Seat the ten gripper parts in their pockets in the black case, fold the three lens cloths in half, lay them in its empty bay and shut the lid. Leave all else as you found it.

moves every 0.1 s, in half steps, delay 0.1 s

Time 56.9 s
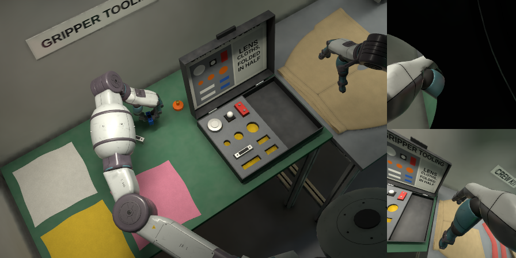C561 R605791460500600500472500596119t521486652i530630654m506630655e714786412 L447848452499600500408499461013t522459653i530425654m506425655e442815342

L542488462501468498500
L545490465501466498500
L550492466501466496500
L552492463501468496500
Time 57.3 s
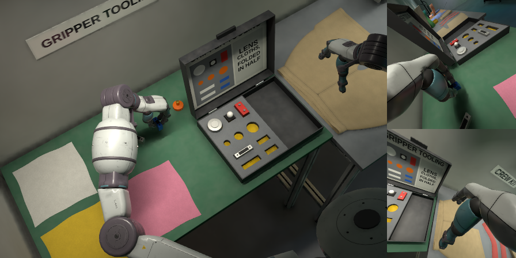C561 R605791461500600500472500596119t521486652i530630654m506630655e714786412 L457846445499600500420499440013t522459653i530425654m506425655e435816325

L555494465501468498500
L558496468501468498500
L561496471501468498500e487490450
L563496472500468497500e489488454
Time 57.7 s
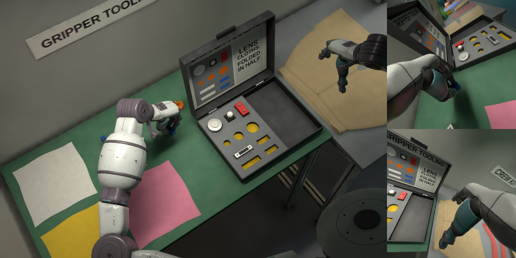C561 R605791461500600500472500596119t521486652i530630654m506630655e714786412 L468845439499600500434499425013t522459653i530425654m506425655e431815314

L564494473501468498500
L565500476501468498500
L564496480501468498500
L564500483501468498500
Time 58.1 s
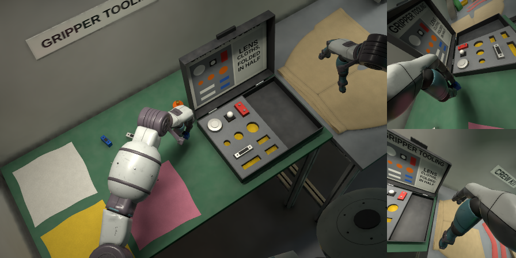C561 R605791460500600500472500596119t521486652i530630654m506630655e714786412 L483844433500600500456500410013t522459653i530425654m506425655e430814308

L563500488501468498500
L566500490500468500500
L569500493500468500500e505488522
L572500495500468500500e507486532
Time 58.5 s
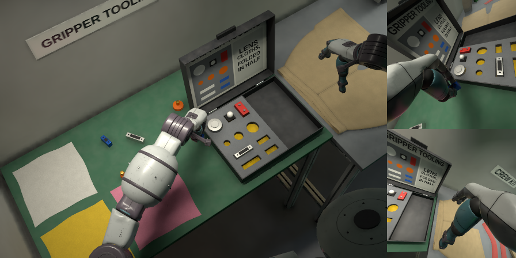C561 R605791461500600500472500596119t521486652i530630654m506630655e714786412 L497844431500600500478500402013t522459653i530425654m506425655e430812310

L575500498500468500500e509488542
L578502498500468500500
L581500500500468500500
L581502503500468500500
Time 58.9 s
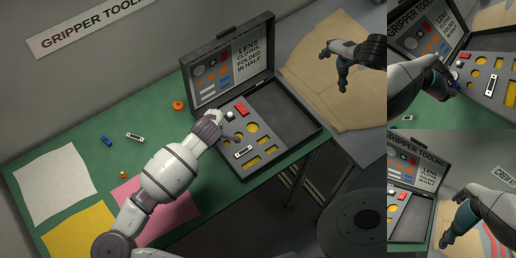C561 R605791460500600500472500596119t521486652i530630654m506630655e714786412 L511844431500600500498500400013t522459653i530425654m506425655e433811320

L583504504500468500500
L583504504500466500500e538488592
L584504506499468502500e545484598
L583504507500468503500e551484601
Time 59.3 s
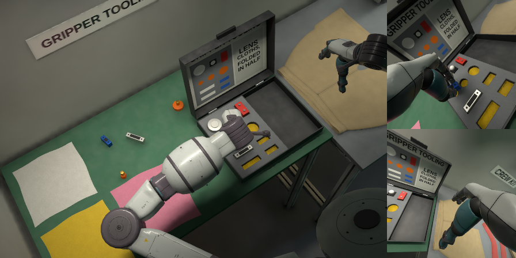C561 R605791461500600500472500596119t521486652i530630654m506630655e714786413 L530845432500600500525500403013t522459653i530425654m506425655e440809338

L582504509500468503500e557486600
L580508507500468500500e564490598
L580512510500468500500e572488597
L576522509499470502500e575492592
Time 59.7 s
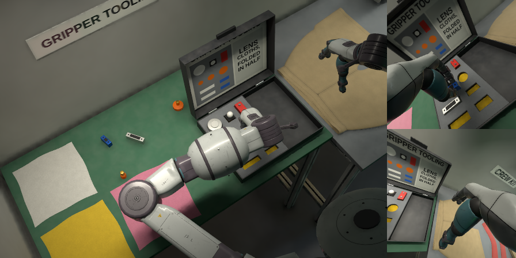C561 R605791461500600500472500596119t521486652i530630654m506630655e714786413 L547848434501600500547500412013t522459653i530425654m506425655e453807359

L560526509499478502500e558486567
L542526506500486500500e540478542
L520514504500492500500e522478521
hold
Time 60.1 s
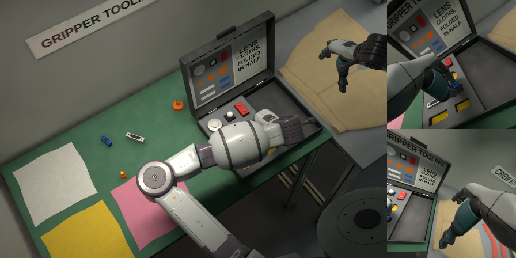C561 R605791461500600500472500596119t521486652i530630654m506630655e714786413 L555852435500600500555500417013t522459653i530425654m506425655e462803369

hold
hold
L500502500
L500506500500502503500
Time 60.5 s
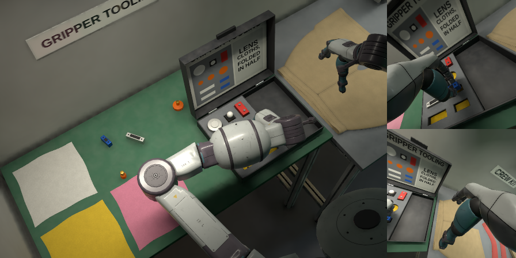C561 R605791461500600500472500596119t521486652i530630654m506630655e714786412 L555852435500600500555500417013t522459653i530425654m506425655e462803369

L499508502500504506500
L499510502500506506500
L497510503502506504500
L497512500
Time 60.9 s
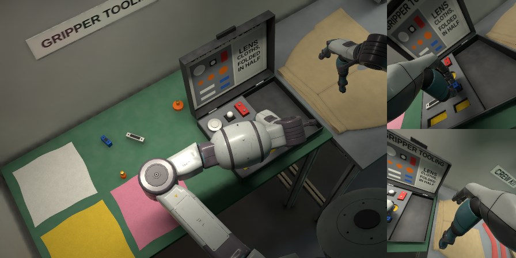C561 R605791461500600500472500596119t521486652i530630654m506630655e714786412 L554854436497600500552502415013t522459653i530425654m506425655e462803369

L498512499
L500512500
L502512501
L500512500
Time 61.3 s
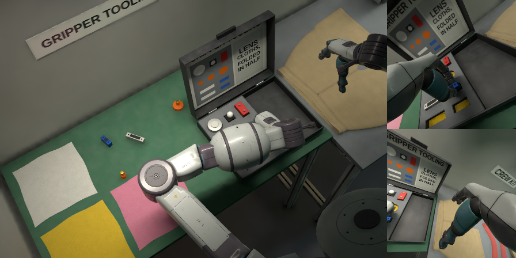C561 R605791461500600500472500596119t521486652i530630654m506630655e714786412 L554856436496600501552503415013t522459653i530425654m506425655e462805369

hold
hold
hold
Lt500494498i500504499m500503499
Lt500499500i500501500m500501500
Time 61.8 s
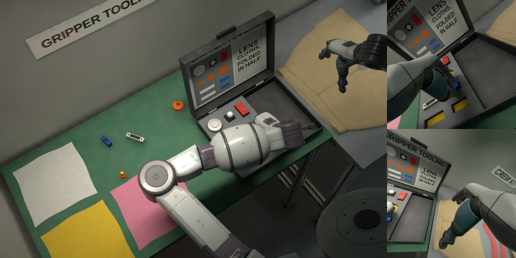C561 R605791461500600500472500596119t521486652i530630654m506630655e714786412 L554857435496600501552503415014t522459653i530425654m506425655e462805369

Lt500501500i500499500m500499500
hold
Li500499500m500499500
Lt500501500i500499500m500499500
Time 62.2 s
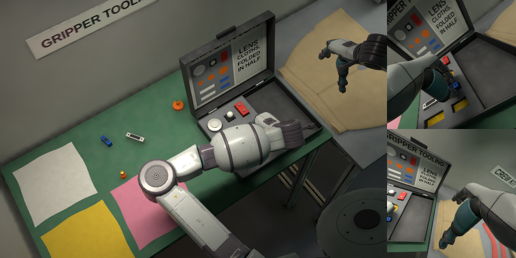C561 R605791461500600500472500596119t521486652i530630654m506630655e714786412 L554857436496600501552503415017t522461653i530423655m506424655e462805369

Lt500504500i500496500m500496500
Lt500508500i500492500m500492500
Lt500508500m500492500
hold
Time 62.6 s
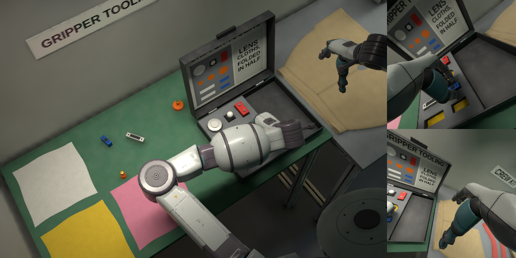C561 R605791461500600500472500596119t521486652i530630654m506630655e714786412 L554857436496600501552503415030t522467653i530416655m506417655e462805369

Lt499502500
hold
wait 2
L500478500t500502500i500498500m500498500
L498454499e498472496
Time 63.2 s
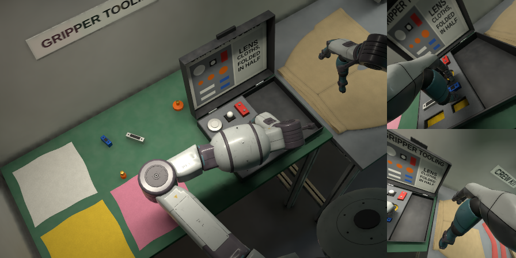C561 R605791461500600500472500596119t521486652i530630654m506630655e714786412 L554857435496600501552503414034t521469653i530415655m506415655e462805369

L485448496500506500500e487468481
L468458491498510499500e467480462
L436472483498514496500e441494430
L408480475500516494500e422506400
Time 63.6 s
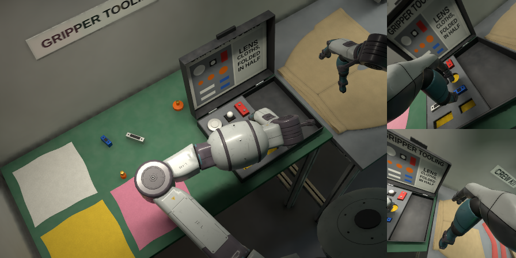C561 R606791461500600500472500596119t521486652i530630654m506630655e714786412 L548847434497600500546502411037t521471653i530413655m506413655e456800361

L398488472500516494500e419514388
L403492476498516496500e430516391
L410494482498518499500e441510396
L414498487498518499500
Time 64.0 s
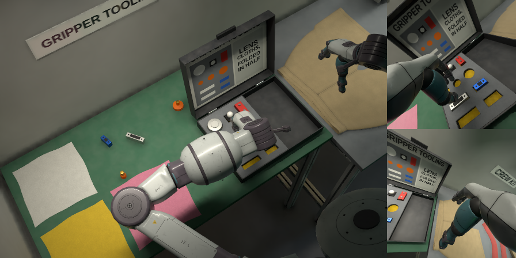C561 R605791460500600500472500596119t521486652i530630654m506630655e714786412 L529845429499600500537500407038t521471653i530413655m506413655e441803339

L414498490500518500500
L411500493500518500500
L410496498501518498500
L411498501500518497500e476508420
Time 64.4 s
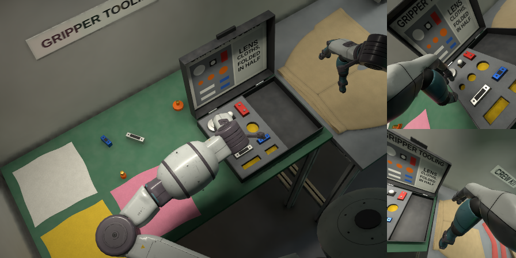C561 R605791461500600500472500596119t521486652i530630654m506630655e715785412 L509844427499600500522500402038t521471653i530413655m506413655e433806320

L409498502500518500500e481504426
L410498505500518500500e485508435
L411498506501518498500e489506441
L411502506501518498500
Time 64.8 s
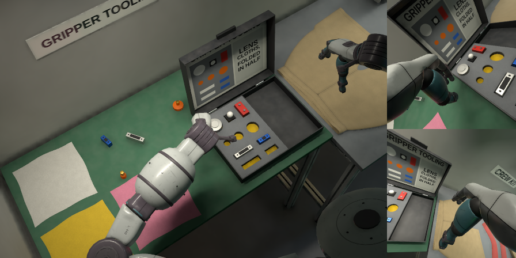C561 R605791461500600500472500596119t521486652i530630654m506630655e714786412 L490844428500600500509500400038t521471653i530413655m506413655e430808306

L411498509500518500500
L413502507500518500500
L413500510500518500500
L409502512500518500500
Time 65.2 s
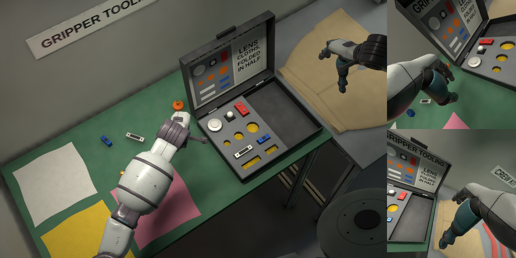C561 R605791461500600500472500596119t521486652i530630654m506630655e714786412 L474844430500600500497500400038t521471653i530413655m506413655e429809298

L408504516500518500500
L405506519500518500500e500500500
L405508522500518500500e500498506
L408510525500518500500
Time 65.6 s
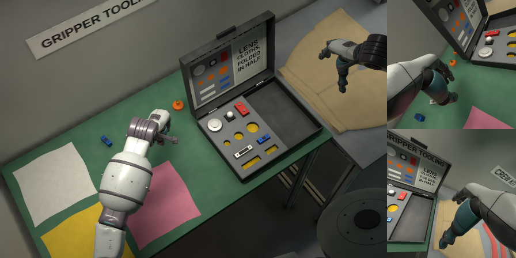C561 R605791460500600500472500596119t521486652i530630654m506630655e714786412 L452845434500600500482500402038t521471653i530413655m506413655e429810298

L414512524502518501500
L421516525502518501500
L431524523500518500500
L444530523500516500500
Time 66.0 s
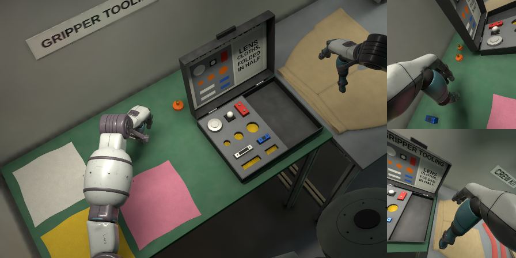C561 R605791460500600500472500596119t521486652i530630654m506630655e714786412 L435849439500600500468500405038t521471653i530413655m506413655e429812304

L460536519502510501500
L478536513500506503500
L490522505
L496508502
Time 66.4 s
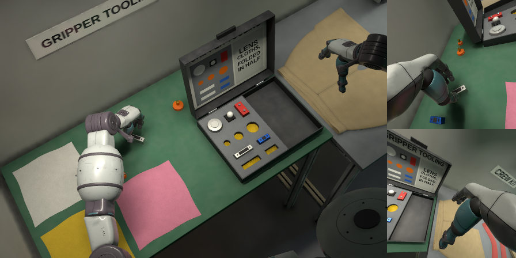C561 R605791461500600500472500596119t521486652i530630654m506630655e714786412 L430855442500600500463500407038t521471653i530413655m506413655e430814308

hold
hold
L501510498e500496494
L501522498
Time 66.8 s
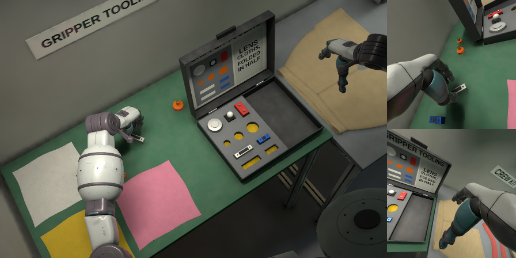C561 R605791461500600500472500596119t521486652i530630654m506630655e714786412 L429857442499600500463500407038t521471653i530413655m506413655e430814308

L500534500
L498540499
L498532499
L498524499
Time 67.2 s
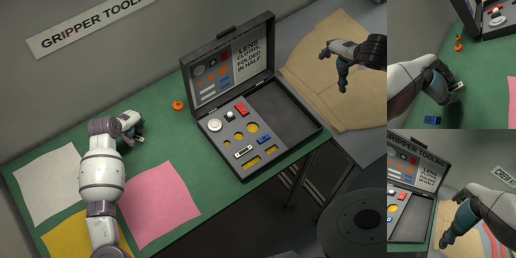C561 R605791461500600500472500596119t521486652i530630654m506630655e714786412 L429863442499600500463500407038t521471653i530413655m506413655e430816307

hold
hold
hold
Lt500495500i499504500m500505500
Lt500494500i499505500m500506500
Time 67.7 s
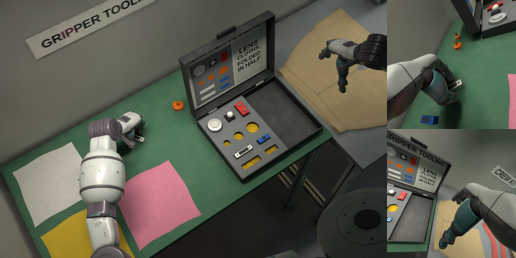C561 R605791461500600500472500596119t521486652i530630654m506630655e714786412 L429864442499600500463500407036t521470653i530414655m506414655e430817307

Lt500494500i500505500m500506500
Lt500495500i500506500m500506500
Lt500496500i500505500m500506500
Lt500496500i500506500m500506500
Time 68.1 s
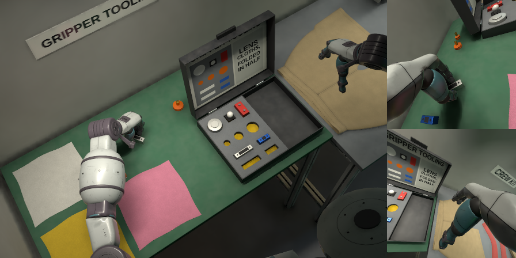C561 R605791461500600500472500596119t521486652i530630654m506630655e714786412 L429864442499600500463500407023t521464653i530420655m506421655e430817307

Lt500495500i500506500m500506499
Lt500495500i500506500m500501499
Lt500499499i500501499m500502499
Lt500495498i500503499m500503499
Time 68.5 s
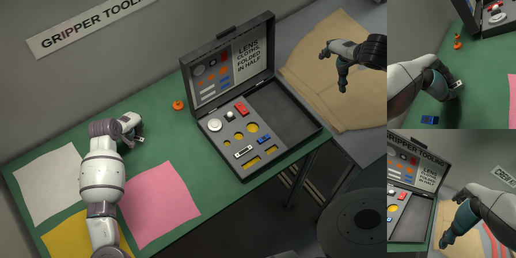C561 R605791461500600500472500596119t521486652i530630654m506630655e714786412 L429864442499600500463500407015t521461654i530425655m506425655e430817307

L500502500t501491497i500506498m500505499
Lt501487496i500508497m500505498
Lt501488497
Li500507498
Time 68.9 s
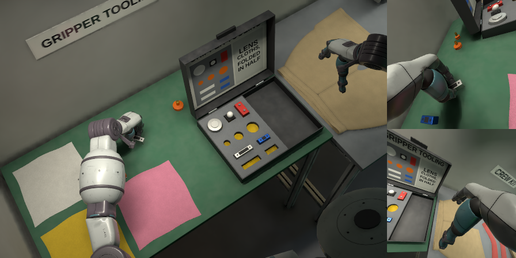C561 R605791461500600500472500596119t521486652i530630654m506630655e714786412 L429865442499600500463500407013t522460653i530426654m506427654e430817307

hold
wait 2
L500476500
L501450498
L508436496500496500500e498476499
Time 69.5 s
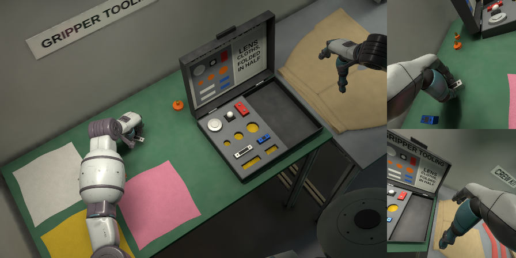C561 R605791461500600500472500596119t521486652i530630654m506630655e714786412 L429862442500600500463500407013t522460653i530426655m506426654e430816307

L519440490500490500500
L546448476500482500500
L573460463500478500500
L584474459500478500500
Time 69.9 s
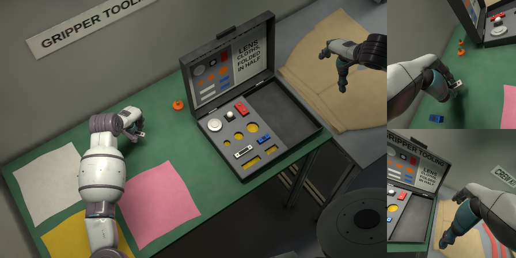C561 R605791461500600500472500596119t521486652i530630654m506630655e714786413 L438849437499600500474500403013t522460653i530426655m506426654e429812301

L585482464501478498500
L583488470500480497500
L582492475498480499500e498490480
L583494479500480500500e499488489
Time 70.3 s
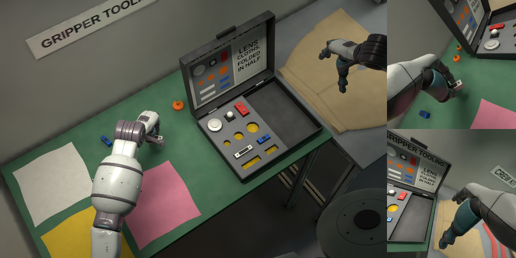C561 R605791460500600500472500596119t521486652i530630654m506630655e714786412 L453847431500600500487500401013t522460653i530426655m506426654e428810294

L586492478500482500500
L588494480498482499500
L586494481498482499500
L588496483498482499500
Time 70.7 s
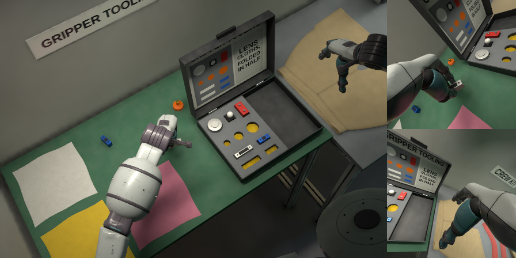C561 R605791460500600500472500596119t521486652i530630654m506630655e714786413 L474845426500600500503500400013t522460653i530426655m506426654e428809295

L588496483500482500500
L589496484500480500500e505486538
L589498484500480500500
L588496483500482500500
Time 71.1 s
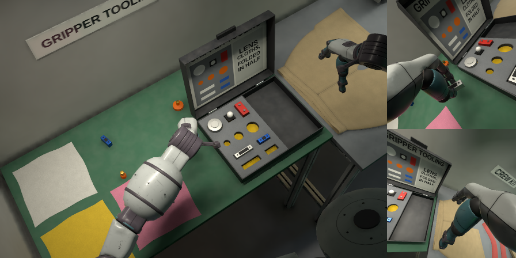C561 R605791461500600500472500596119t521486652i530630654m506630655e714786412 L490845423500600501516501401013t522460653i530426655m506426654e429807303

L588500483498482499500
L589500481497480500500
L591500482499480502500e521482581
L594500482499480502500e524480586
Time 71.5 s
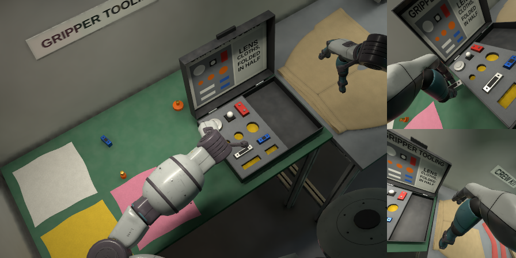C561 R605791460500600500472500596119t521486652i530630654m506630655e714786412 L508845419500600500530500405013t522460653i530426655m506426654e432805316

L595502481500480500500e530482591
L593506479499480502500e537486599
L588508483499480502500e543486601
L578512485497480500500e549486597
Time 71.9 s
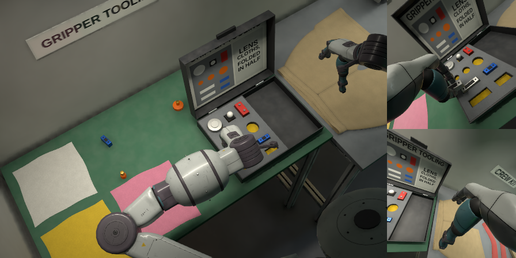C561 R605791460500600500472500596119t521486652i530630654m506630655e714786413 L528845415500600501543501410013t522460653i530426655m506426654e440802336

L567518486497480500500e546494586
L547524490500486500500e533502560
L528534492500492500500e522512536
L513522498500496500500
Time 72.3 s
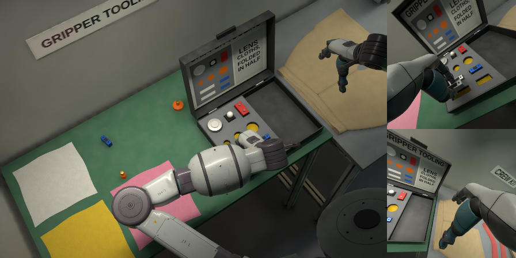C561 R606791461500600500472500596119t521486652i530630654m506630655e714786413 L540850412500600501554500416013t522460653i530426655m506426654e447802349

hold
hold
hold
hold
hold
